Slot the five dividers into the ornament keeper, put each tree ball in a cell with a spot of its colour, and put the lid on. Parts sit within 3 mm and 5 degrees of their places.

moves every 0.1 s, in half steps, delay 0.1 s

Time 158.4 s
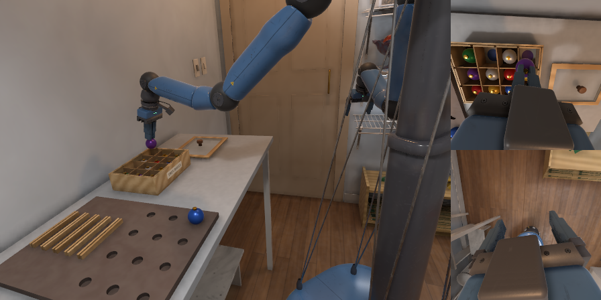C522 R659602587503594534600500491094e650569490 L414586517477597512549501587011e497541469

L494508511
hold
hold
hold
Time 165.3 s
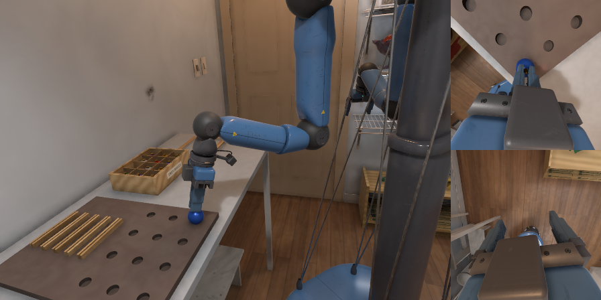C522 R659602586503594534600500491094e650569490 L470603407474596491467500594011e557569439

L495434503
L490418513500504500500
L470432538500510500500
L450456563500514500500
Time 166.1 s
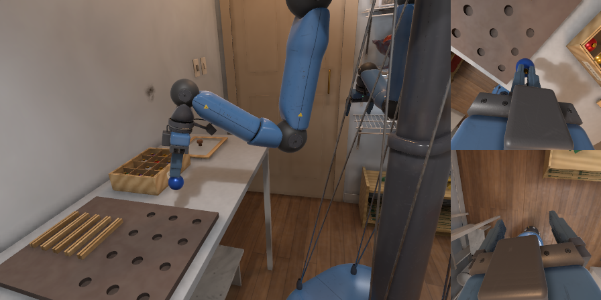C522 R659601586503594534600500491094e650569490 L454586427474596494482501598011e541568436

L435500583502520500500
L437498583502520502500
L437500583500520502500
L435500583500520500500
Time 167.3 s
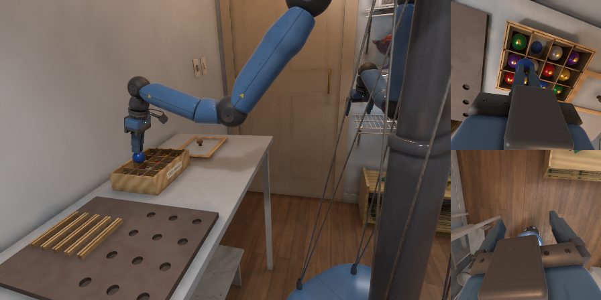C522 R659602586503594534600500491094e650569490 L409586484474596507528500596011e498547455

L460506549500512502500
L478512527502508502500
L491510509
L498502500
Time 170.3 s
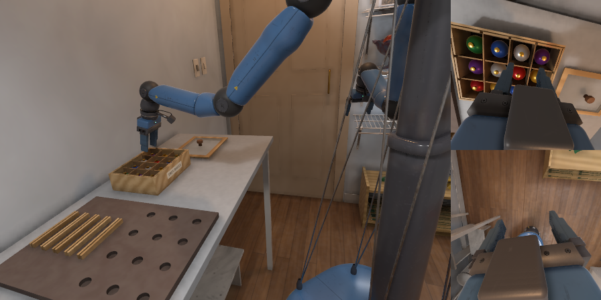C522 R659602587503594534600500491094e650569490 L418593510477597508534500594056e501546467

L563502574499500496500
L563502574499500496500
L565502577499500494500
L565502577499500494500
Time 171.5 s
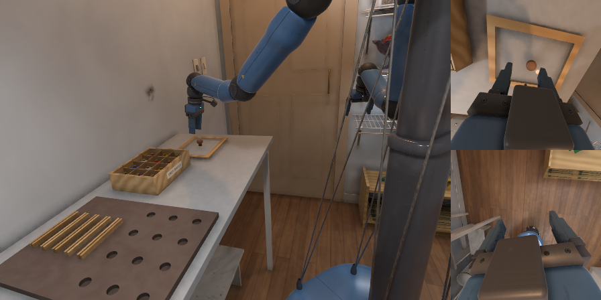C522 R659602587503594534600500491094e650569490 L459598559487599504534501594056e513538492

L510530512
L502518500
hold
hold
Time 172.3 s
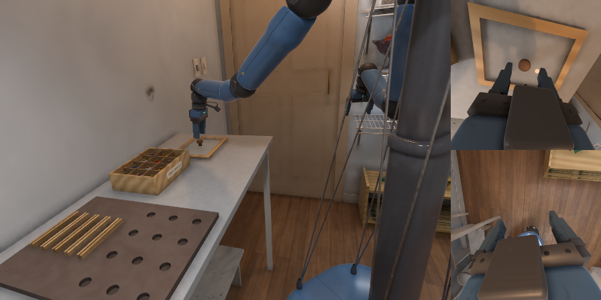C522 R659602586503594534600500491094e650569490 L460605561487599504534501594056e513537494

L498536498
L498530498
L498520500
L500510500
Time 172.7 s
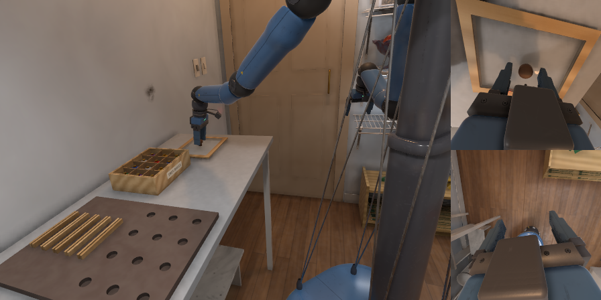C522 R659601586503594534600500491094e650569490 L459612560487599505534500594056e513536494

hold
hold
L500500500500500500460
L500500500500500500460
L500498500500500500460
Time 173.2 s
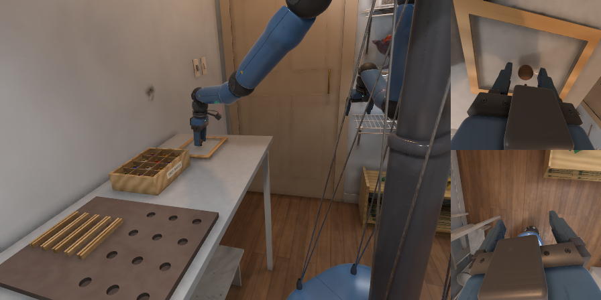C522 R659602586503594534600500491094e650569490 L460613560487599505534500594056e512535494

hold
L500500500500500500460
L500500500500500500467
hold
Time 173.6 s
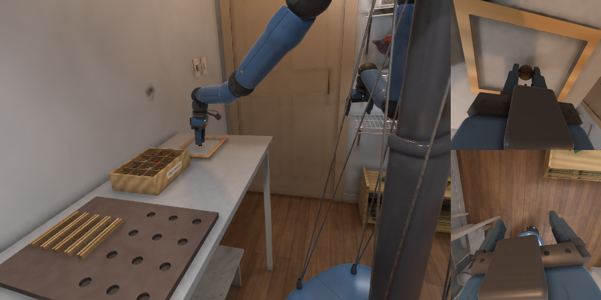C522 R659602586503594534600500491094e650569490 L460613560487599505534500594029e512535495

hold
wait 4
L500482500
L500460500
L498434500
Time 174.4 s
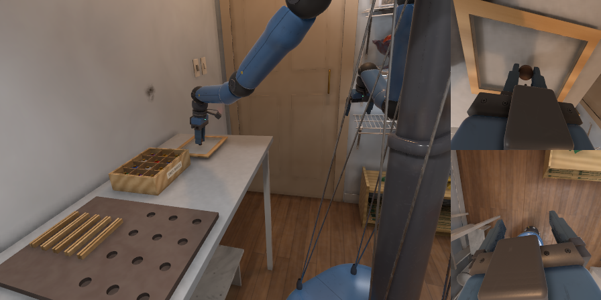C522 R659602587503594534600500491094e650569490 L459609560487599505534500594029e513537494

L497414493
L484416471
L468432447
L455462426
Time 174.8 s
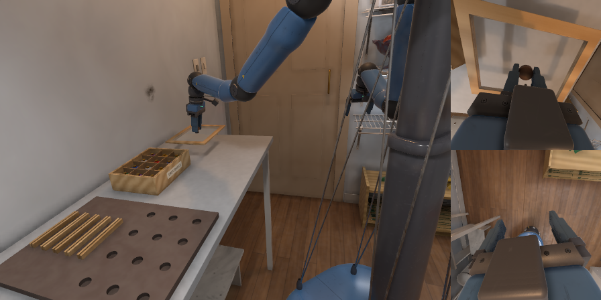C522 R660602587503594534600500491094e650569490 L456592554487599505534500594029e513541489

L448486415
L445498411
L445498411
L447498411
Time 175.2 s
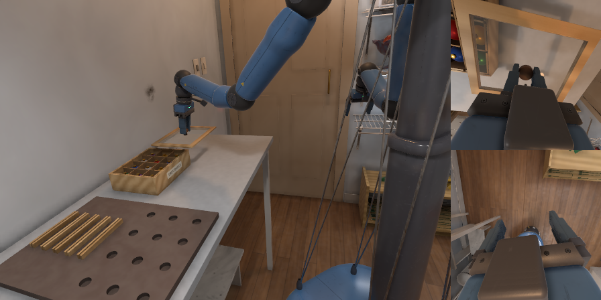C522 R659601586503594534600500491094e650569490 L444591535487599505534499594029e510546478

L449498413
L447496413
L447498411
L447498411
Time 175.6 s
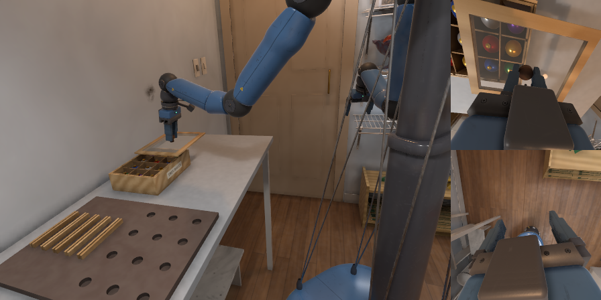C522 R659602587503594534600500491094e650569490 L433591515487599505534500594029e506548469

L447496413498498500500
L450496417
L455498426
L469504449500500500500
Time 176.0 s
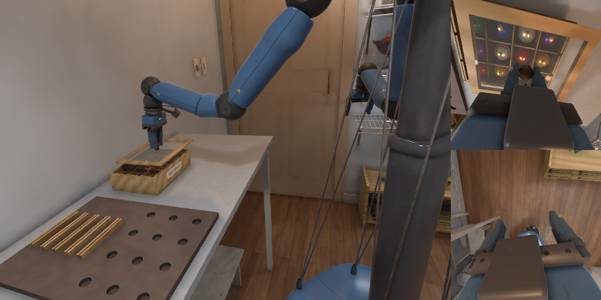C522 R659601586503594534600500491094e650569490 L423591499488599504533500594029e502548463

L482510471
L494508487
hold
hold
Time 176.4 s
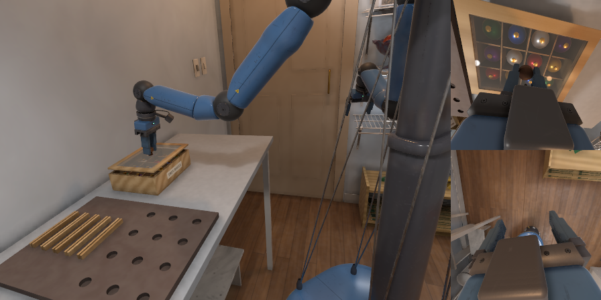C522 R659601586503594534600500491094e650569490 L419593493488599504533500594029e499547460

hold
hold
hold
L498502498
L498506498502500502500
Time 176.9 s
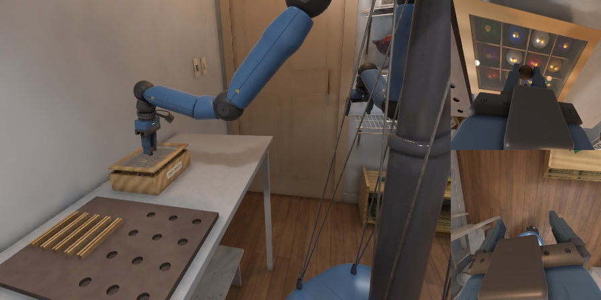C522 R659601586503594534600500491094e650569490 L419593493488599504533500594029e499547460

L498508498
L498508498
L500506498
L500506498
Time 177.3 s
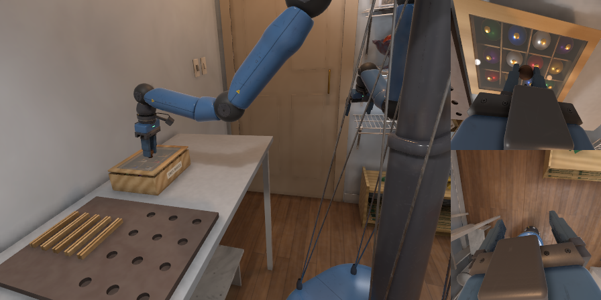C522 R659602586503594534600500491094e650569490 L419595493487599505533500594029e500548459

L500508500
L500506500
L502502500
hold
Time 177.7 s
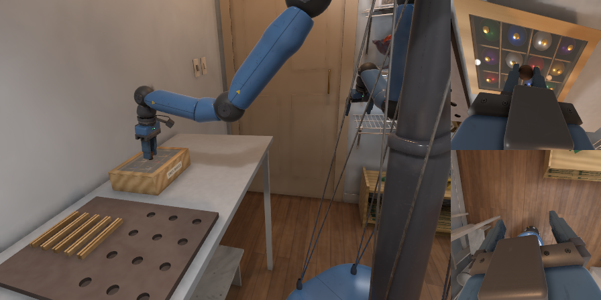C522 R659601586503594534600500491094e650569490 L419597492487599505533500594029e500548459

hold
hold
L500500500500500500523
hold
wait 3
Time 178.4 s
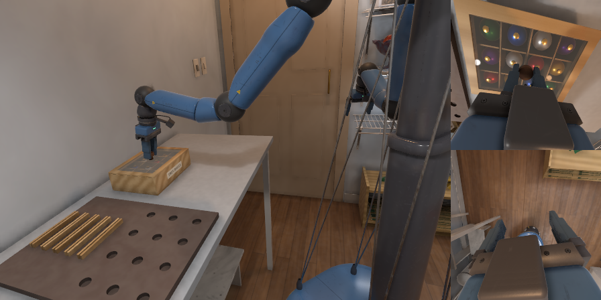C522 R659602586503594534600500491094e650569490 L419597492487599505533500594036e500548459

hold
L500498500
L500486498
L502468498
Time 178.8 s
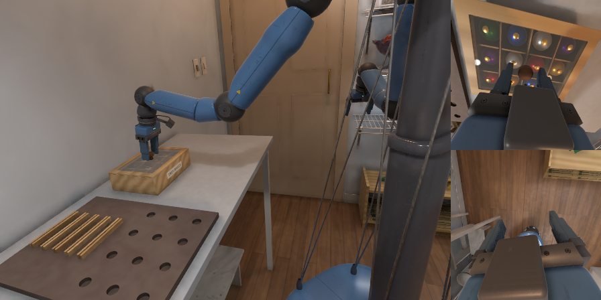C522 R659602586503594534600500491094e650569490 L419597493487599505533500594052e500548459

L509450497501500504500
L517438493503500509500
L530444486506500515500
L539458484507500519500
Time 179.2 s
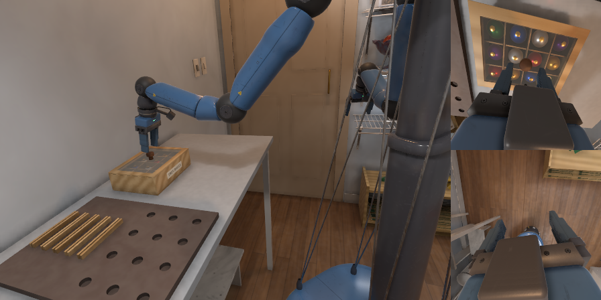C522 R659602587503594534600500491094e650569490 L421585491482598507533500594052e505552458

L535472485505500517500
L524482489504500511500
L511492496
hold
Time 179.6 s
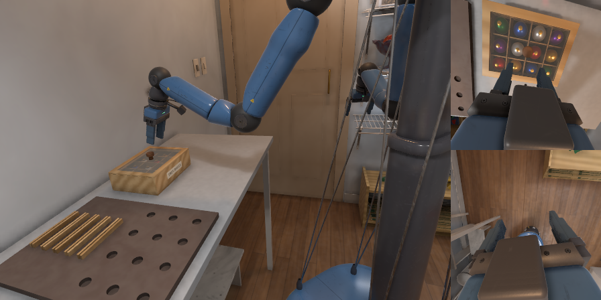C522 R660601586503594534600500491094e650569490 L428579489471595511534500594052e512557455

L498502500500500500500
hold
hold
hold
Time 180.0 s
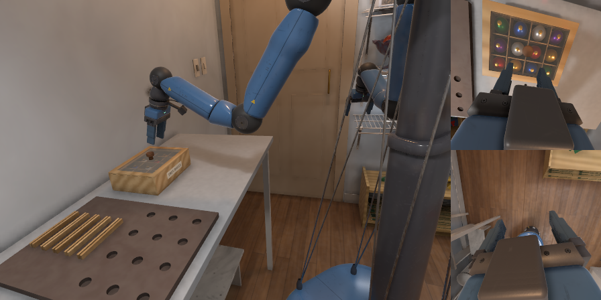C522 R659602587503594534600500491094e650569490 L428580489471595511534500594052e512557454

hold
hold
hold
hold
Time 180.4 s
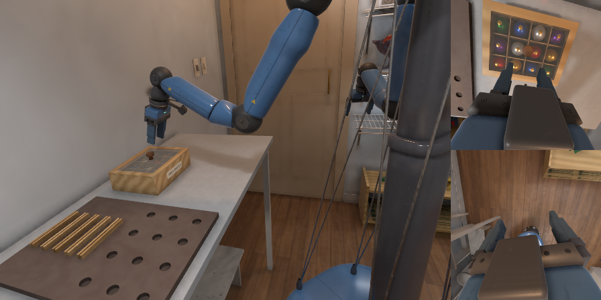C522 R659602586503594534600500491094e650569490 L428580489471595511534500594052e512557454

hold
hold
hold
hold
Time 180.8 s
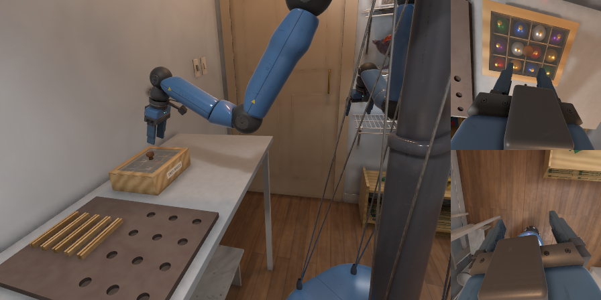C522 R659602586503594534600500491094e650569490 L428580489471595511534500594052e512557454

hold
hold
hold
hold
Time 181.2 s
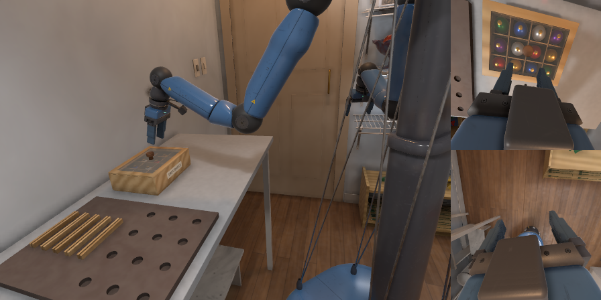C522 R659602586503594534600500491094e650569490 L428580489471595511534500594052e512557454

done
